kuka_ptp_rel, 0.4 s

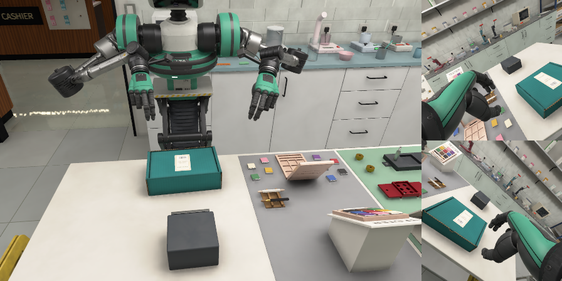R joints 53 52 -48 144 33 -92 62, 416 -112 1057, 23 3 -97, 96 12 24, 52, tips 15 13 124, 23 80 126, 7 80 126, -9 40 66, -22 39 59. L joints 21 70 -8 129 62 -58 40, 479 220 1072, 21 -30 -93, -96 12 -26, 41, tips 15 -19 124, 23 -75 125, 6 -75 125, -10 -41 66, -21 -39 59. Torso joints 290. Base. Camera 1266 2 1485, -84 9 -54, 10 99 0

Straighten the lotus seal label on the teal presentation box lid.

R: PTP_REL {A1 -0.49, A2 0.91, A3 0.46, A4 0.72, A5 0.17, A6 0.67, A7 0.07}
R: GRIP(52.3)
L: PTP_REL {A1 -0.08, A2 0.11, A3 0.13, A4 0.36, A5 -0.13, A6 -0.11, A7 0.31}
L: GRIP(41.0)
